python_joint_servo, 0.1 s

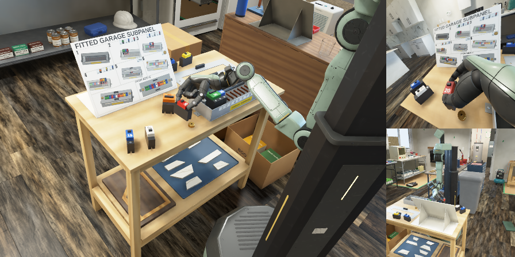R joints -43 -6 123 41 -71 24, 273 445 115, -53 60 -60, 75 67 0, 23, tips 19 26 148, 20 84 150, 8 52 80, -13 49 72. Torso joints 608. Base. Camera -681 572 797, 75 -14 -64, -9 -99 10
arm.servo_j([-0.757, -0.102, 2.152, 0.715, -1.235, 0.415])
arm.gripper.move(0.023)
arm.move_thumb(0.019, 0.026, 0.148)
arm.move_index(0.020, 0.084, 0.150)
arm.move_middle(0.008, 0.052, 0.080)
arm.move_ring(-0.013, 0.049, 0.072)
torso.move(0.608)
base.move(0.000, 0.000, 0.000)

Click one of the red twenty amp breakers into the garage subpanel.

arm.servo_j([-0.610, -0.084, 2.204, 0.786, -1.370, 0.384])
arm.gripper.move(0.008)
arm.move_thumb(0.021, 0.043, 0.145)
arm.move_index(0.022, 0.067, 0.146)
arm.move_middle(0.008, 0.052, 0.077)
arm.move_ring(-0.013, 0.050, 0.069)
